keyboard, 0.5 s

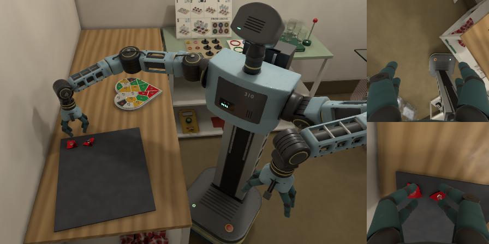R -450 927 880, 4 100 -6, 91 -1 42, 40, tips 19 -28 131, 19 28 131, -19 28 131, -19 -28 131. L 274 710 427, 0 100 0, -82 0 57, 112, tips 19 66 131, 19 -66 131, -19 -66 131, -19 66 131. Base. Camera 995, 3 70 72, 100 -4 0

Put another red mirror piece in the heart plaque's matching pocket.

R> a13 f17 s36 e4
